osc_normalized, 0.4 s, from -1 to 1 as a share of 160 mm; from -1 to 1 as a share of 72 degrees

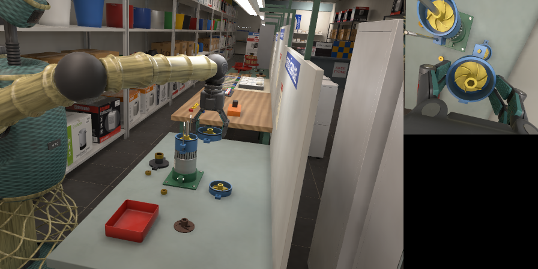R 741 186 1002, 1 0 -100, 99 14 1, 89. Base. Camera 1058 -873 1359, -30 90 -32, 94 33 7

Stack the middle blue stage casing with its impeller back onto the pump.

[-0.446, 0.326, 0.361, -0.005, 0.003, 0.006, -0.33, 0.000, 0.000, 0.000]
